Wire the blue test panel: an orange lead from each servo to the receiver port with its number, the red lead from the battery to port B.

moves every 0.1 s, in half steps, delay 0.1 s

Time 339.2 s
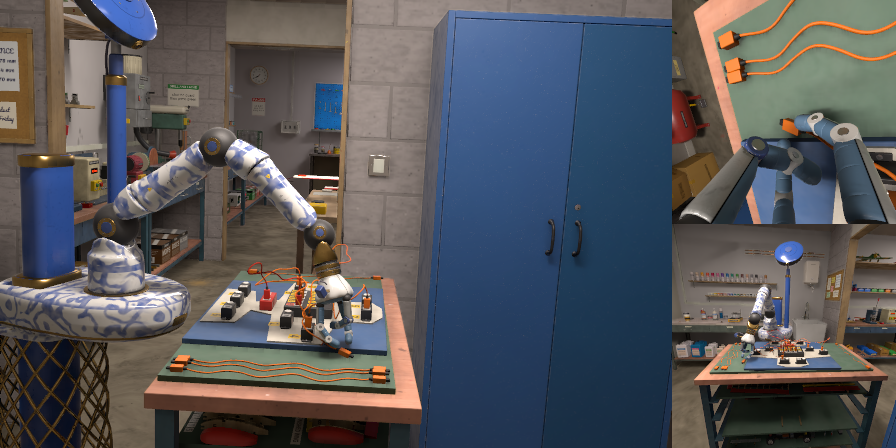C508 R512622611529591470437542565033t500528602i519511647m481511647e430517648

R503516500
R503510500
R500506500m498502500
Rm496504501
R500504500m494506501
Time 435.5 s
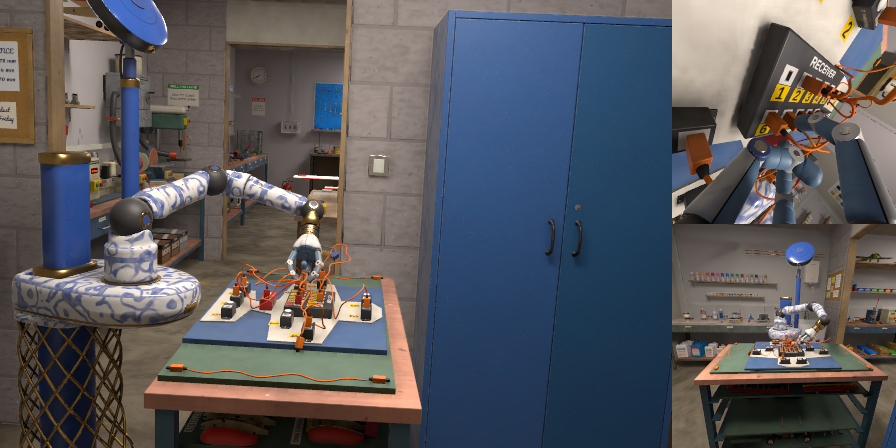C508 R483612712496572431488431428033t500528600i520511646m480511646e406547756

R500496503
R499490506
R500480510t500501501
R500470513t500501502
R501454514501498502500
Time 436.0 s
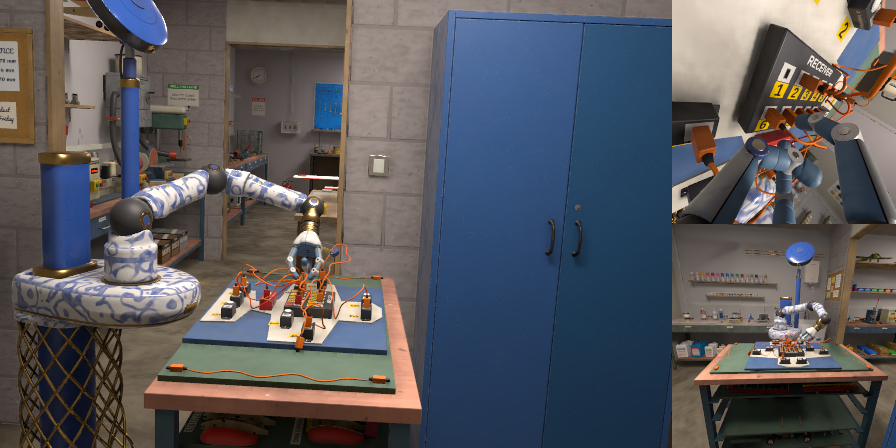C508 R483609713496572431488431428033t500528600i520511647m480511646e406546756

R500442513504494505500t500500502
R500434500506488508500t500500501
R501432482510480512500
R499440457515470519500
R496450434518462522500
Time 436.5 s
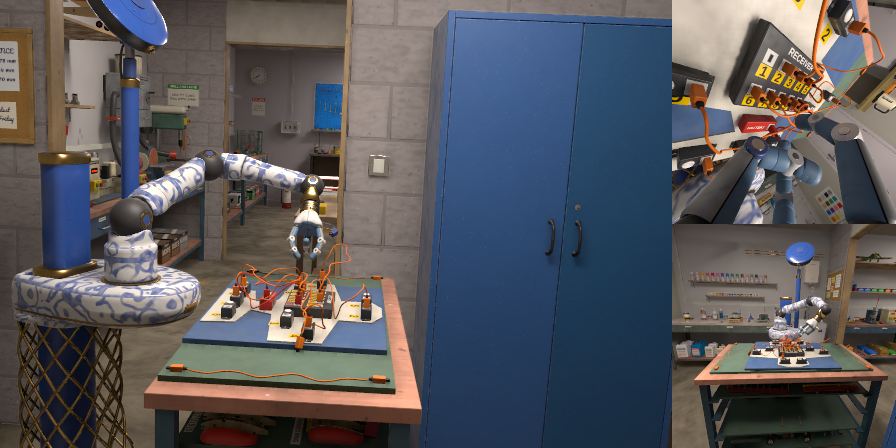C508 R483592711499577437506437423034t500528602i520511647m480511646e403531751

R495466414522454524500
R495478399523448525500
R495488389522442524500e497414417
R495492386522440521500e500420408
R492494385521438519500
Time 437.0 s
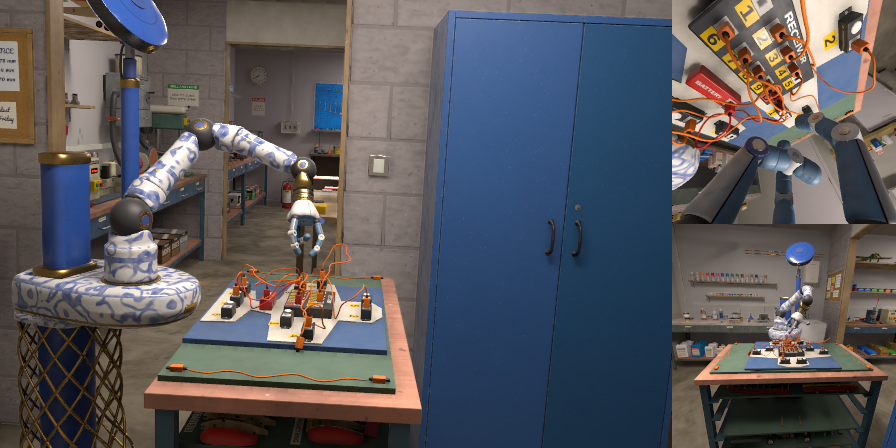C508 R482587688506588453550456425034t500528602i520511647m480511646e401512737

R494494384519438518500
R494496384518436513500
R495496386518436509500
R495496386517434505500
R495498386515434503500
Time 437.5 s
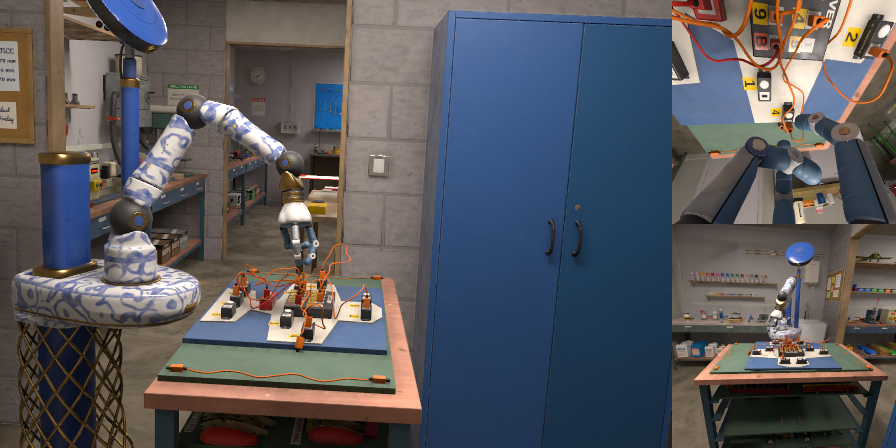C508 R480586655517596478591476466034t500528602i520511647m480511646e402494701

R495502386513434500500
R496506387513434497500
R494520391511434494500e529518412
R494536400511436491500e533526414
R495552417508440488500
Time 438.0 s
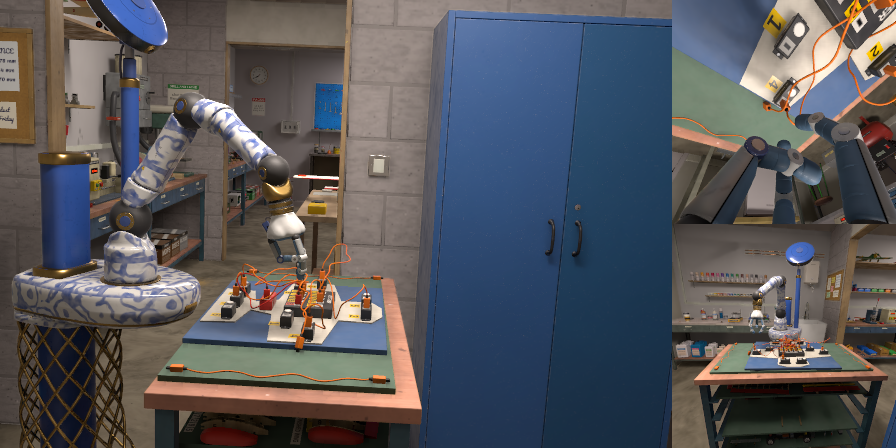C508 R479589629525597498596476515034t500528602i520511647m480511646e406495681

R496564434507448487500
R498572453504458489500
R500572472502468490500
R501564486502480493500
R501548494499490496500
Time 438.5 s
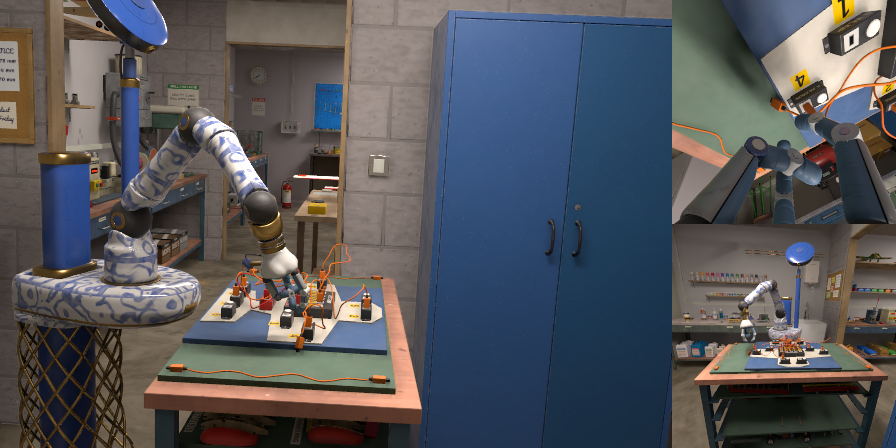C508 R479607617530594515580467549034t500528602i520511647m480511646e414504661

R502532499499496498500
R500520500
R500508500
hold
hold
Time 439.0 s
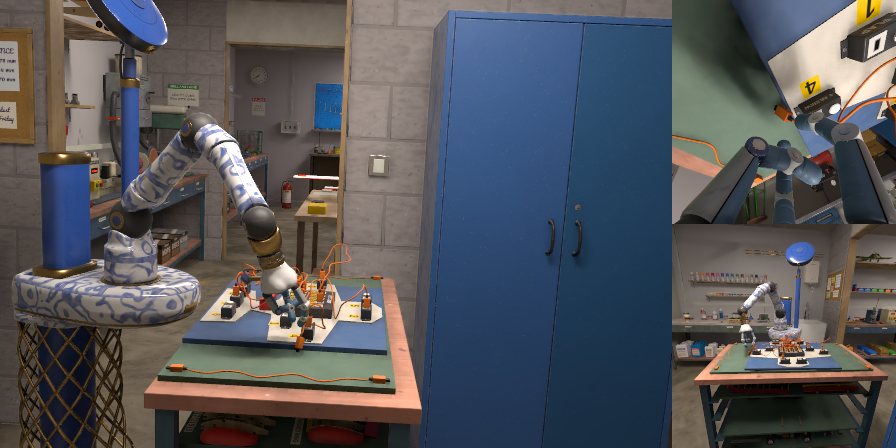C508 R479613616531594515579466551034t500528602i520511647m480511646e416508657

R503514500500500497500
R507532502
R510544502501502494500
R511544501e517522489
R508536501500502497500
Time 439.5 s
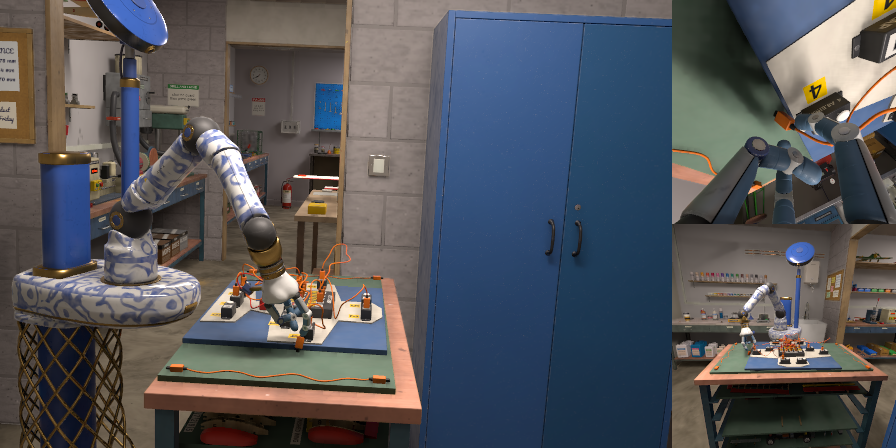C508 R481620617533593515578463551033t500528602i520511647m480511646e418510655

R507524502
R503516500
R501512502
R501508502
hold
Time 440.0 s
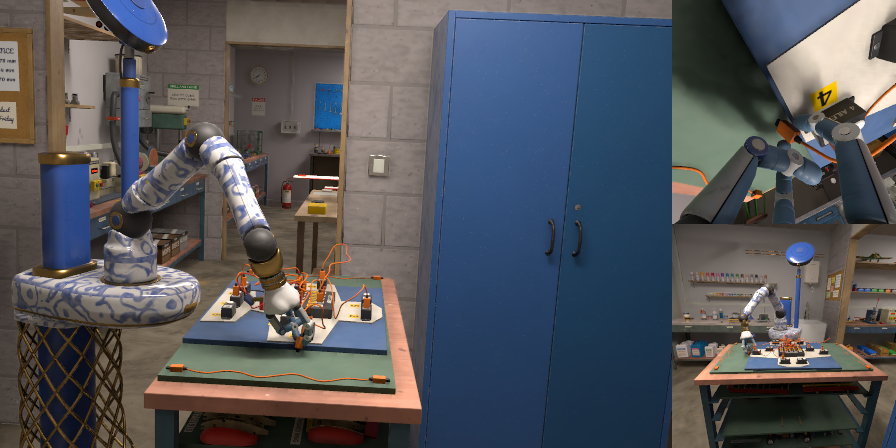C508 R482625617534593515578463550033t500528602i519512646m480511646e421514654

Ri501499502
Ri501498502
Ri501497502
Ri502496502
Ri503495502
Ri504494502
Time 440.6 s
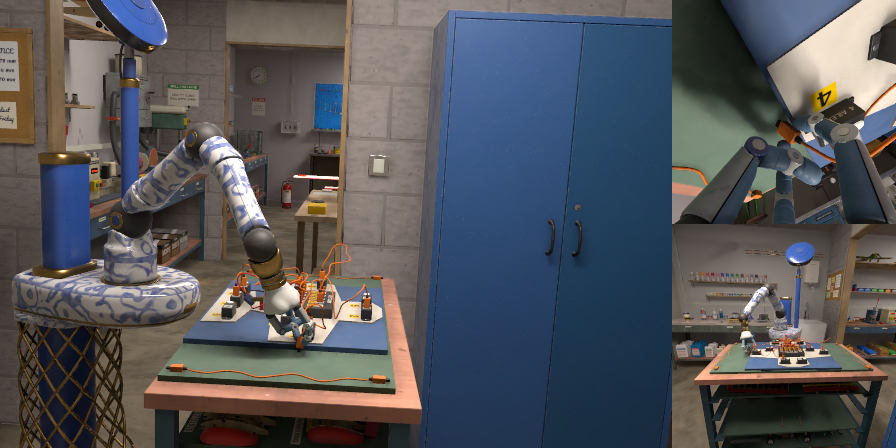C508 R482625617535593516578462550033t500528602i519512647m480511646e420514653

Ri505494501
Ri506494500
Ri507494499
hold
Ri506494499
Ri505494500
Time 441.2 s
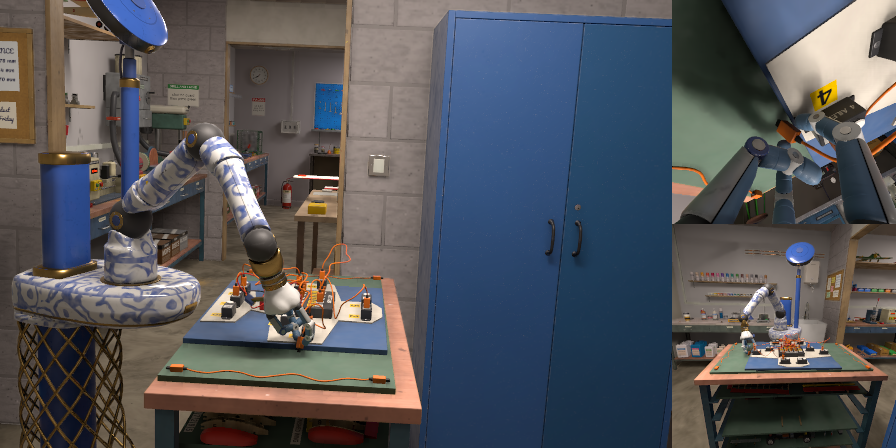C508 R482625617535592516578462550034t500528602i521511646m480511646e421514653

Ri503495501
Ri501495502
Ri497495502
Ri494495501
Ri493496501
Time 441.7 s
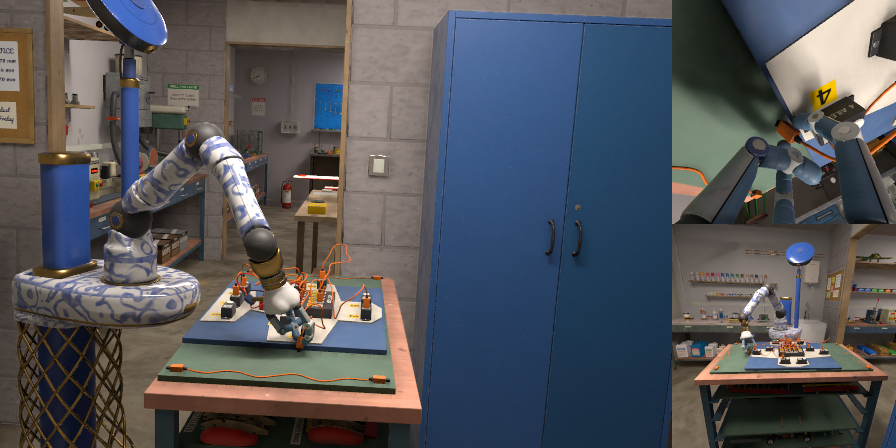C508 R482625617535592516578462550033t500528602i520510646m480511646e420514653

Ri493497501
Ri492497500
Ri492496499
Ri493494497
Ri496491496
Ri502490497
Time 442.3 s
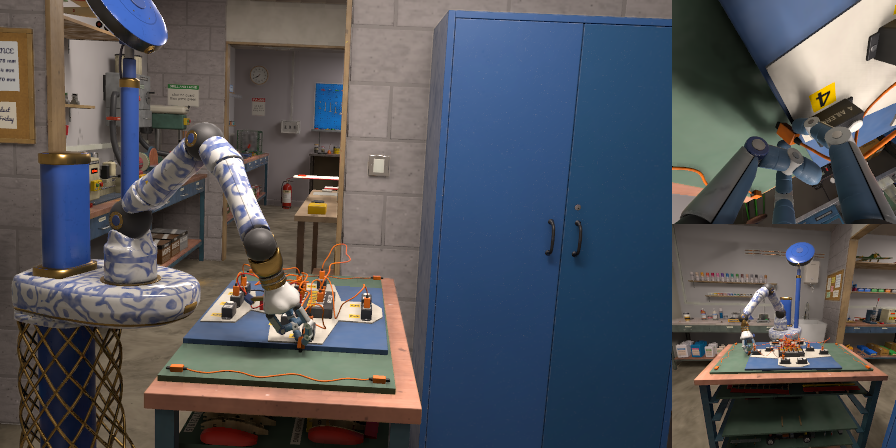C508 R482625617534592516578462550030t500528602i513512647m480511646e420514653

Ri507490497
Ri511497499
Ri510506502
Ri510515505
Ri508518505
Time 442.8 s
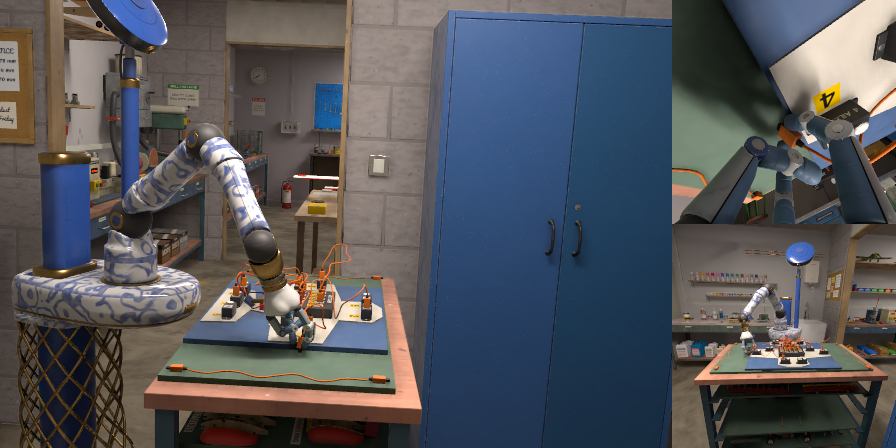C508 R482626616534593515578463550029t500528602i517501643m480511646e421514653

Ri506517505
Ri503516504
Ri499510503
Ri498502502
Ri498490502
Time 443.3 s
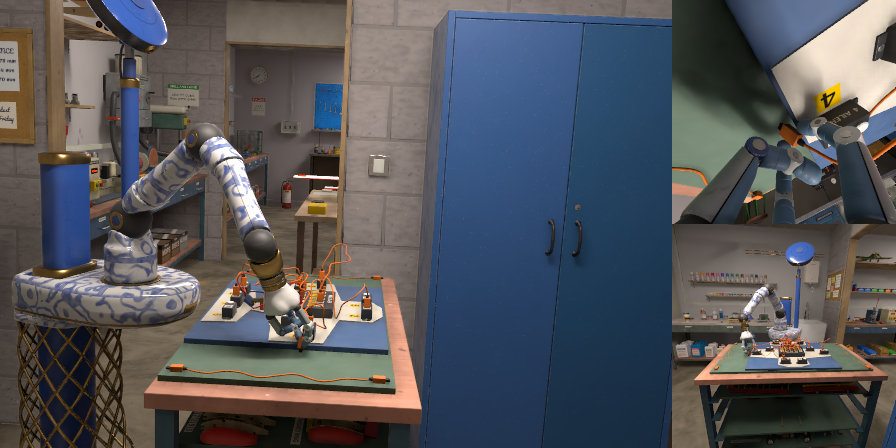C508 R482626617534593515578463551035t500528602i516520646m480511646e421514653

Ri505493501m507496501
Ri497487500
Ri499485500m507496500
Ri499486501m509496499
Ri500487500m510496498
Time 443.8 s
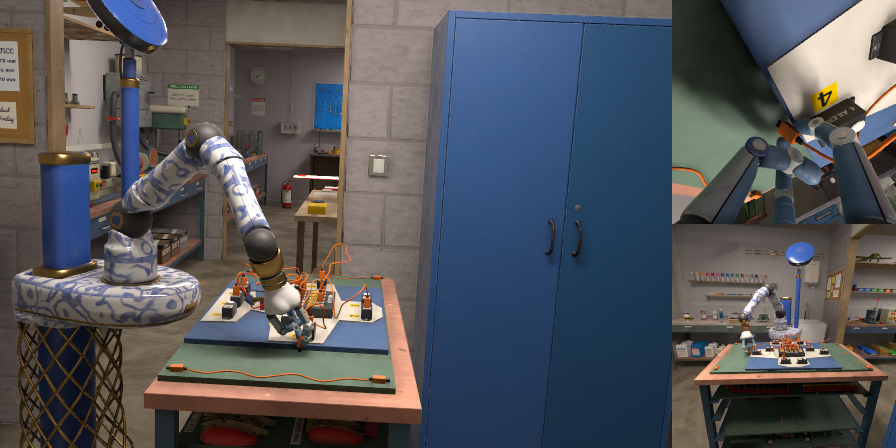C508 R482625617535592516578462550030t500528602i515516648m484508648e421514653

Rm510498498
Ri499488499
Ri498488498m507500498
Ri497488498
Rm506501498
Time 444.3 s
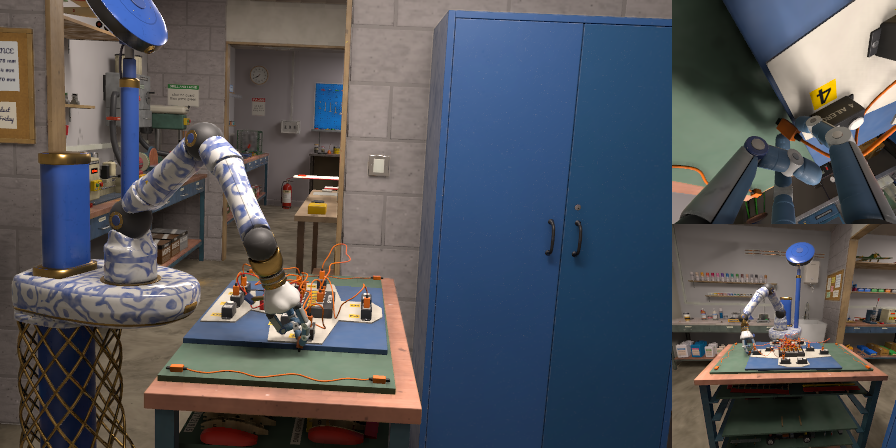C508 R482624617535592516578462550027t500528602i517514650m487506648e420514653

hold
hold
hold
Rm507501498
Ri496489498
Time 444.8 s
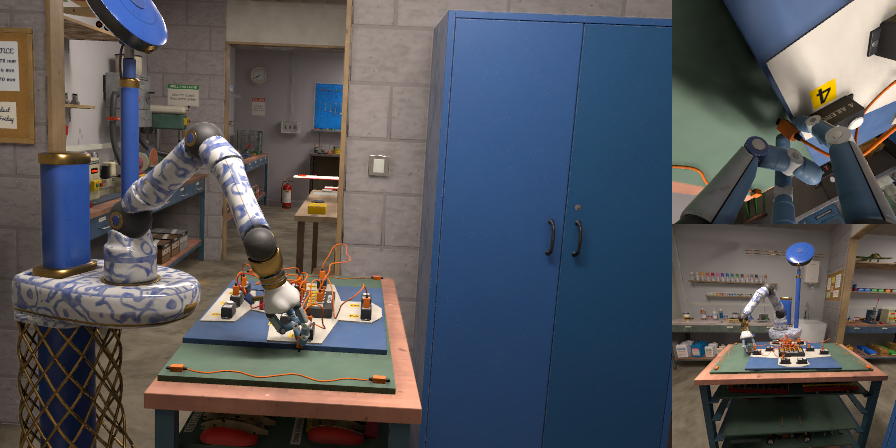C508 R482624617535592516578462550027t500528602i517513650m487506648e420514653

hold
Ri493486496m513495494
Ri492486495m514495493
hold
Rm511501496
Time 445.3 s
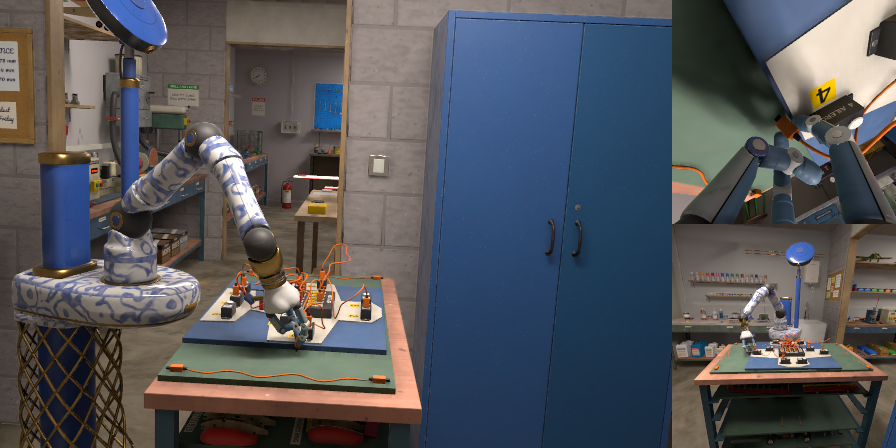C508 R482624617535592516578462550024t500528602i517513650m490501646e420514653

Ri492486496m507505499
Ri492485496m506507500
Rm506507500
Ri492484495m506507499
Ri492484495
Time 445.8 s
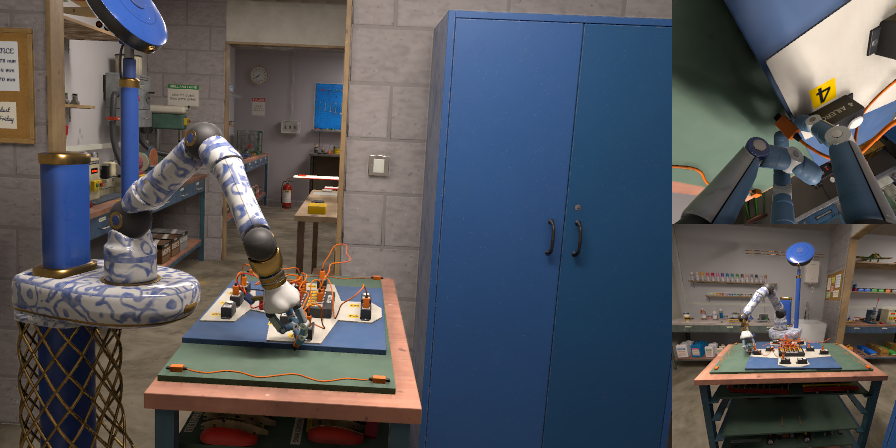C508 R482624617535592516578462550024t500528602i517513650m490502647e420514653

Ri492484495m507504498
Rm508503497
hold
hold
Ri492485495
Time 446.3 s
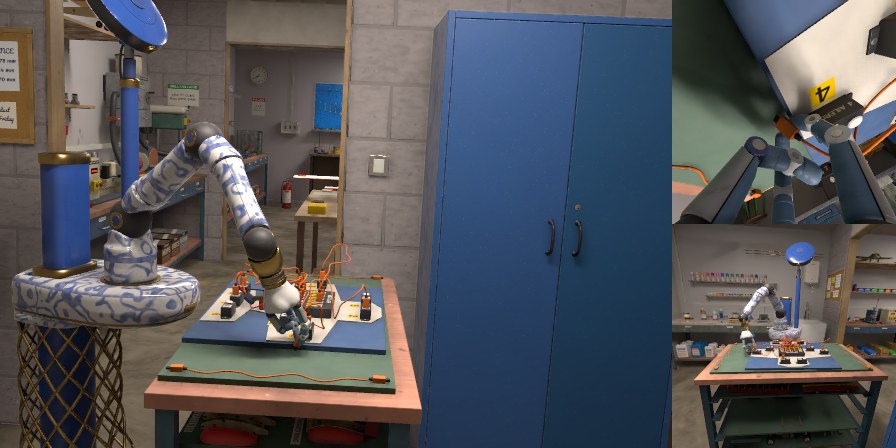C508 R482624617535592516578462550025t500528602i518511650m489504647e420514653

hold
hold
Ri493486496
Ri493490496m511497496
Ri489490495m516496492
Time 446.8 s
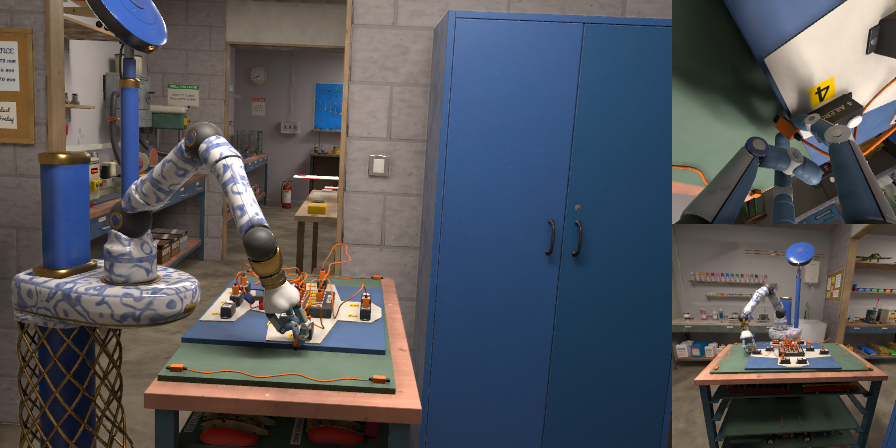C508 R482624617535592516578462550024t500528602i518511649m490504647e420514653

hold
Ri488490495m512501494
Ri488488495m509505497
Ri489487495m507507499
Ri489486495m507508499
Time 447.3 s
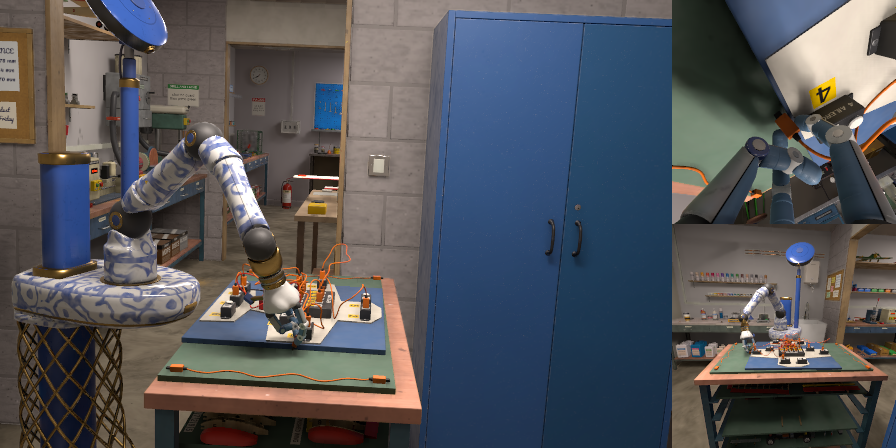C508 R482624617535592516578462550022t500528602i518512649m493499645e420514653

Ri490485495
Ri490484494
hold
Rt500500498i490484494
Ri490484494m509505498
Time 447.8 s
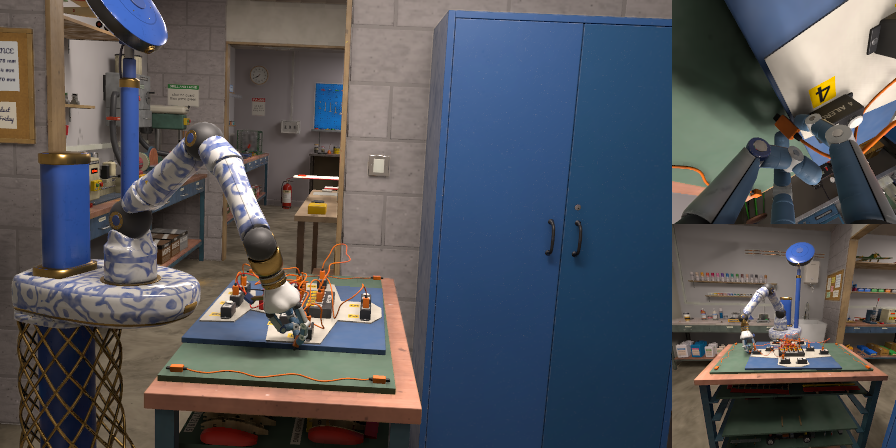C508 R482624617535592516578462550023t500528602i518511649m491502646e420514653

hold
hold
hold
Rt500500501
Rm510503496
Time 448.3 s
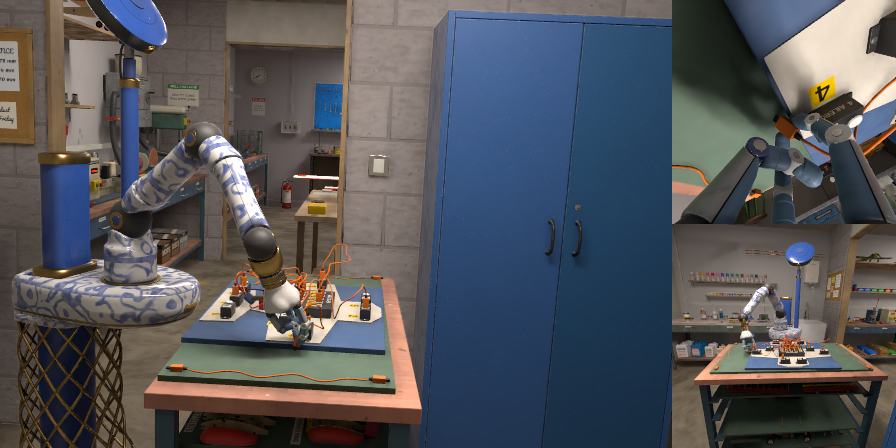C508 R482624617535592516578462550024t500528601i518510649m490504647e420514653

Rt500500502
Ri493495496m514495492
Ri488493496m516496492
Rm515497492
Ri487491496m511503496
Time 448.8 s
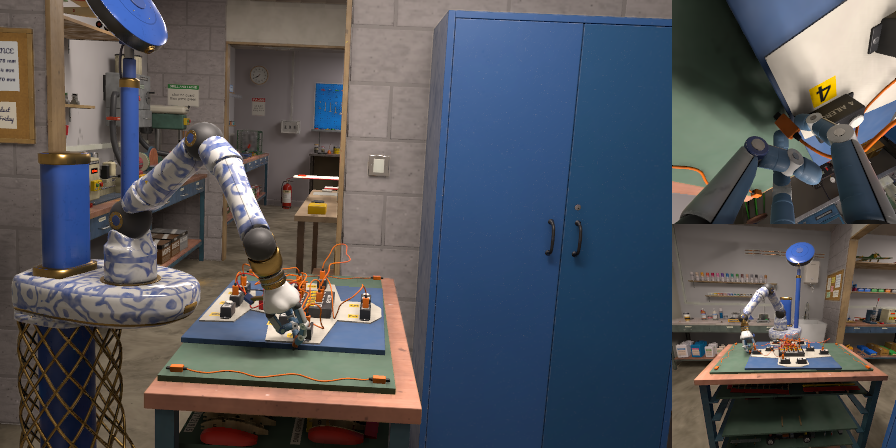C508 R482624617535592516578462550022t500528603i519512649m494499645e420514653

Ri488488495m507506498
Ri488487495m506508500
Ri489486495m506508500
Ri490485495m507508499
Rt500500497i490485494
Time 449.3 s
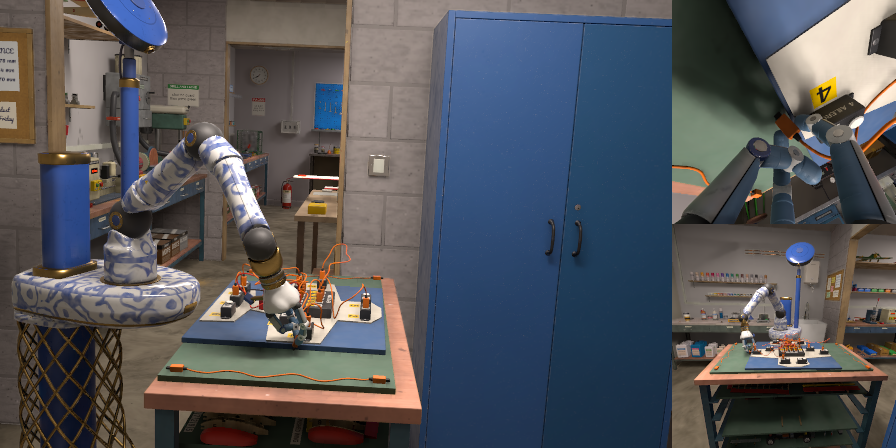C508 R482624617535592516578462550023t500528603i518512649m492501646e420514653

Rt500499497i490484494
hold
hold
Rm510503496
Rt500500501
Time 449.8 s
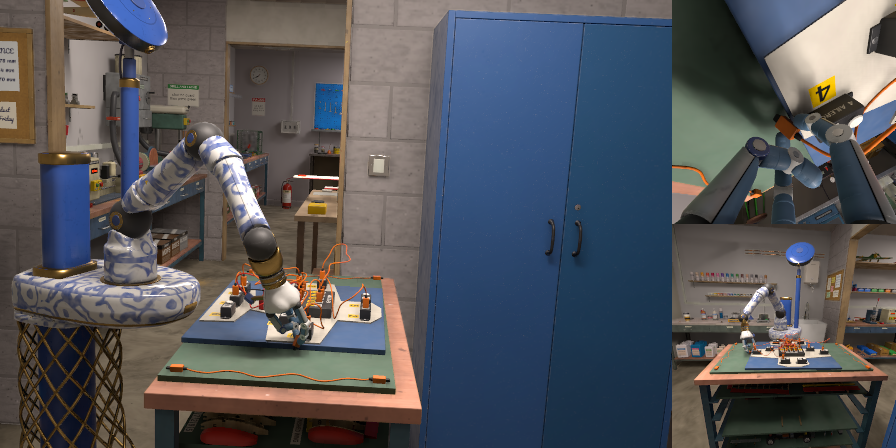C508 R482624617535592516578462550023t500527600i519510649m491504647e420514653

Rt500501501
Rt500501502m510503497
Rt500501502
Rm510504497
Ri490486495
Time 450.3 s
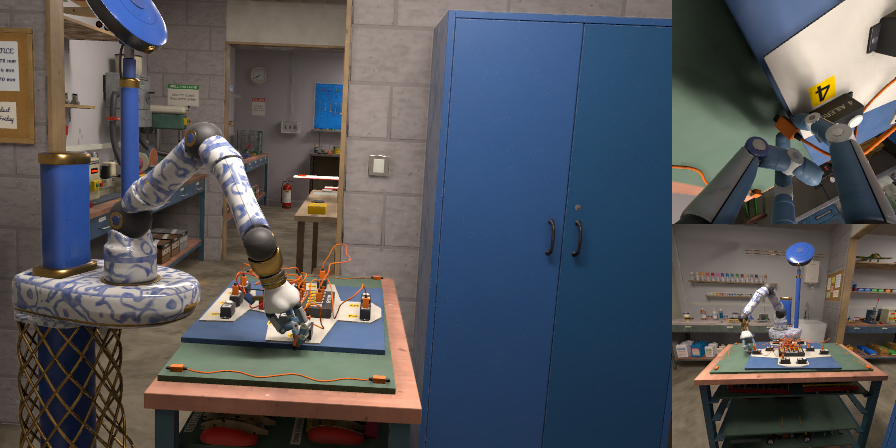C508 R482624617535592516578462550024t500528602i519510649m490504647e420514653

Rm510502496
hold
hold
Ri490487495
hold
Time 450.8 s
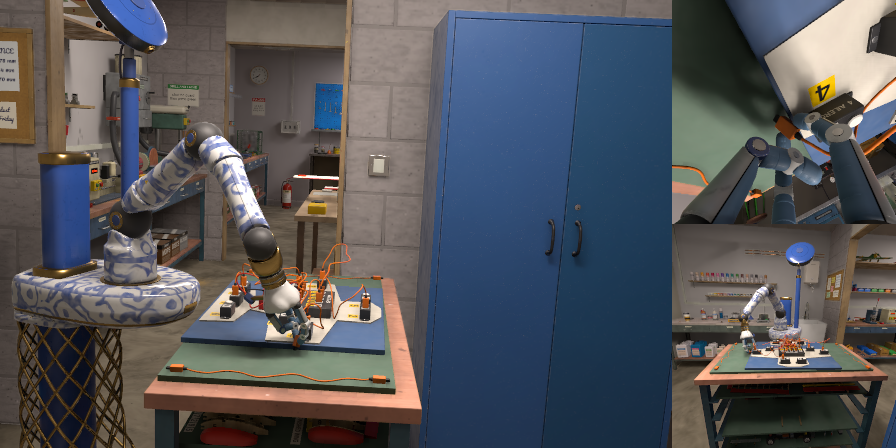C508 R482624617535592516578462550024t500529602i519510649m491504647e420514653

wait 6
Ri490488495m510501496
hold
hold
hold
hold
hold
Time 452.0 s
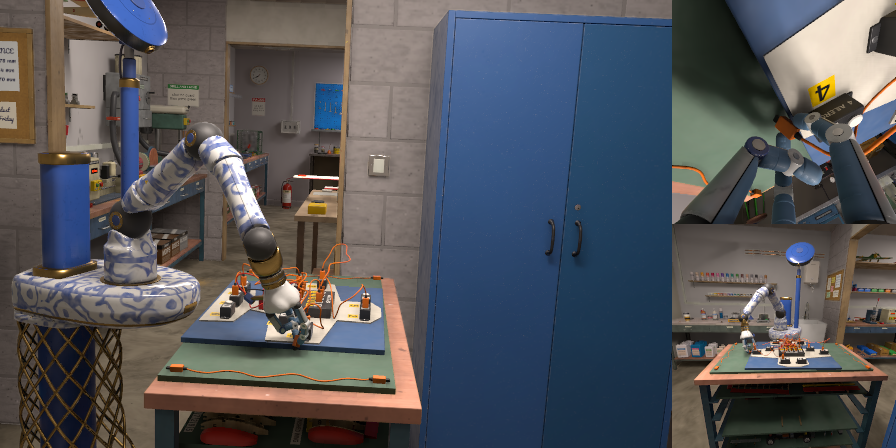C508 R482624617535592516578462550024t500529602i519510649m491504647e420514653

Ri490488496
hold
hold
hold
Ri490489495
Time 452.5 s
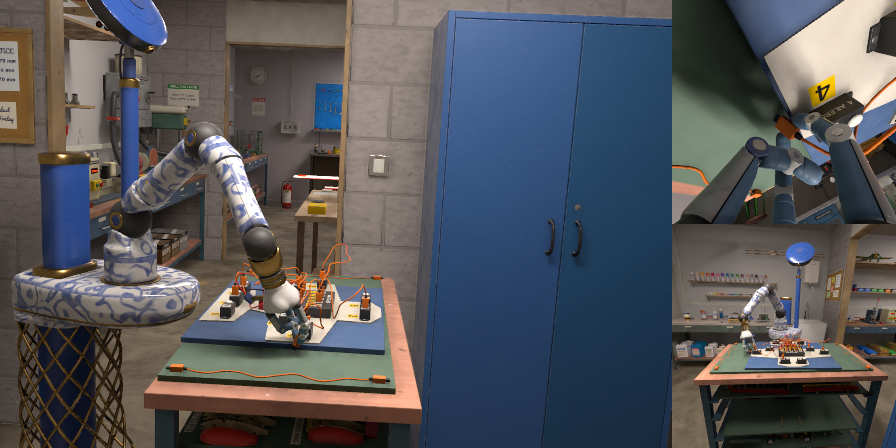C508 R482624617535592516578462550024t500529602i519510649m491504647e420514653

Rm510500496
hold
hold
Ri491489496m510501496
hold
hold
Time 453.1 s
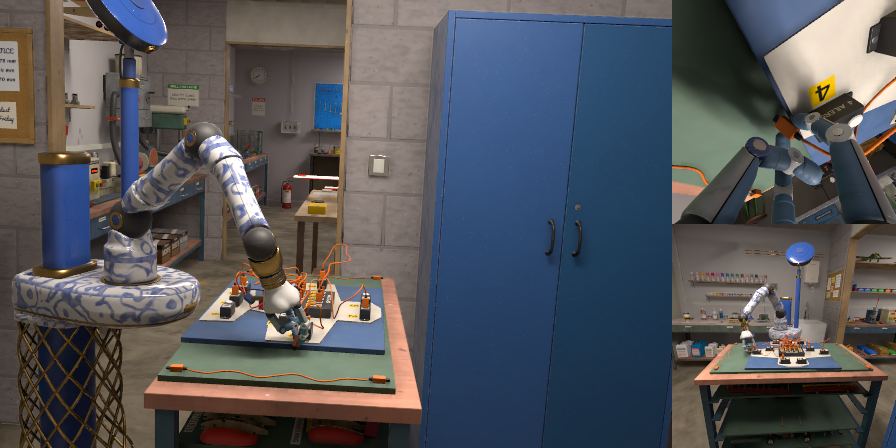C508 R482624617535592516578462550024t500529602i519510649m491504647e420514653

hold
hold
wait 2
R502510499
R502502499
R502488499
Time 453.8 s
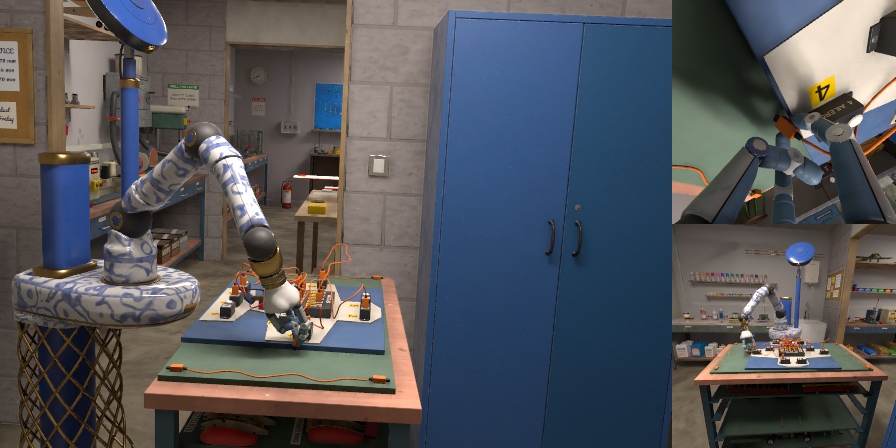C508 R482624617535592516578462550024t500529602i519509649m491504647e420514653

R499468498i490491496
R499440498500496500500i491497497m509500496
R498422501501492502500i492501498m508498496
R495408507503486503500i493501499m508497496
R486402514507478505500m508496496
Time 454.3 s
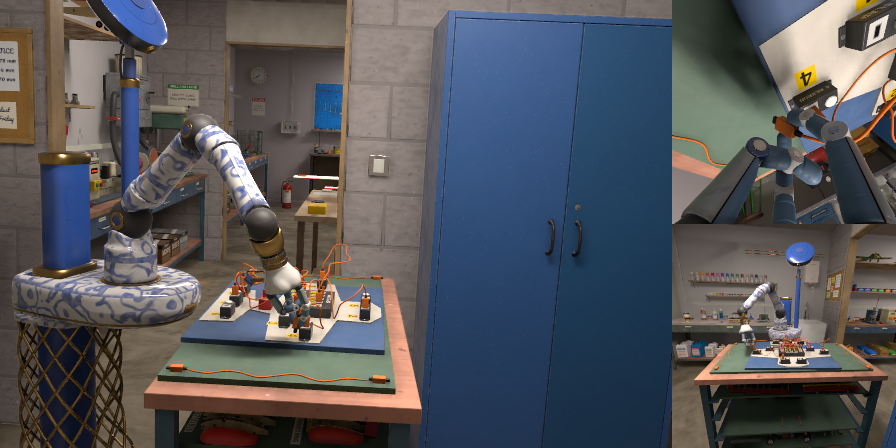C508 R482611617533593517576463553023t500529602i520502648m492505647e417509656

R470412527511468507500i494500499m508496496
R459432538513460507500e479482506
R444458555518454506500e481484505
R430480569522450505500e480486501
R419502578525450503500e480488498
